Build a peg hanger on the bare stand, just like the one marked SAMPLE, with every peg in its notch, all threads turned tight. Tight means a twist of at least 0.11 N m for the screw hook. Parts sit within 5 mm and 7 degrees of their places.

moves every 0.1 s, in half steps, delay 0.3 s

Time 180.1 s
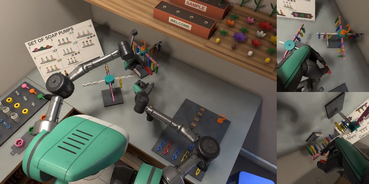C555 R514745428560523577428557539010t515529624i515564626m506543572r490541565l479540558e567727334 L502726452570571510564445446000t517464624i516442625m507455562r490457555l478458550e412704400

R527544401437532564500 L462502528519532531500
R530546402437530564500 L461512526517532532500
R531548406437532564500 L463524521514534531500
R531550406439532563500 L465534516512534530500
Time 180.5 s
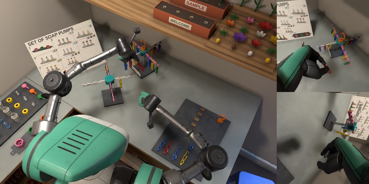C555 R518756407552573544415538537010t515529624i515564626m507543574r490540566l478539560e572727325 L494725458554584508560469426000t517464624i516442625m507455562r490457555l478458550e410700399

R533550405439532563500 L464546512511534528500
R532552403439530563500 L466554507509532527500t500490496
R532556408440530560500e513502413 L470560501505530524500
R529558417447528556500 L477562496502526521500
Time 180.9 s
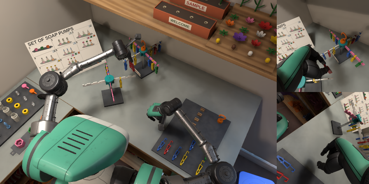C555 R523767386518598499412516544010t515529624i515564626m507543574r490540566l479539560e578731310 L486731462536593506545488411000t517464624i516442625m507455562r490457555l478458550e406701399

R522560442464520538500 L487558484501518513500e477512501
R512558470480510521500 L496548474500510506500
R504544488 L500532474
R501528497 L502520482499500503500
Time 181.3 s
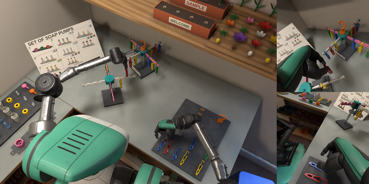C555 R526776368479592466418503557010t515529624i515564626m507543574r490540566l479539560e581732293 L480741462523597504529497404000t516463624i516442625m507455562r490457555l478458550e399705400

hold
hold
hold
hold
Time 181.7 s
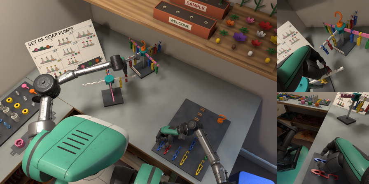C555 R528785364469586459420500560010t515529624i515564626m507543574r490540566l479539560e580734290 L480749457520598503524498403000t516463624i516442625m507455562r490457555l478458550e396707400

hold
hold
hold
R497498499
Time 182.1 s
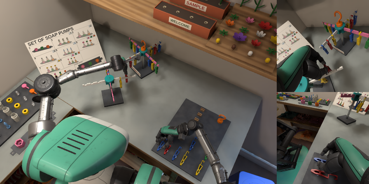C555 R528785364469586459420500560010t515529624i515564626m507543574r490540566l479539560e580734290 L480749457520598503524498403000t516463624i516442625m507455562r490457555l478458550e397707400

hold
hold
R500500500
L499500498
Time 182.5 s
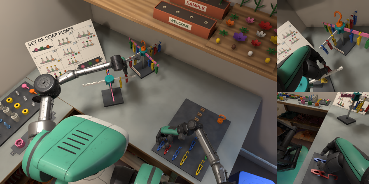C555 R527785364469586459420500560010t515529624i515564626m507543574r490540566l479539560e580734290 L480749457520598503524498403000t516463624i516442625m507455562r490457555l478458550e397707400

R500504500 L500500496
R500510500 L500500494
R500516500 L500502489503500501500
R500522500 L501502487503500503500
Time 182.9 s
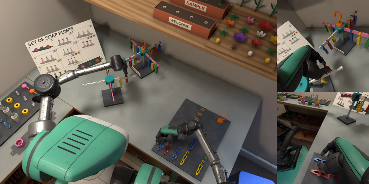C555 R527785364469586459420500560010t515529624i515564626m507543574r490540566l479539560e580734290 L480749457520598503524498403000t516463624i516442625m507455562r490457555l478458550e397707400

R500522500 L503504486
R500520500 L502506488t502491497
R500514500 L502506488
L503504486
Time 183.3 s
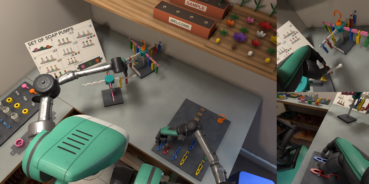C555 R527789364469586459420500560010t515529624i515564626m507543574r490540566l479539560e580736291 L480750455519598504524499403000t516463624i516442625m507455562r490457555l478458550e396707400

L504500488
R499502498 L503500490
Ri500500499
hold
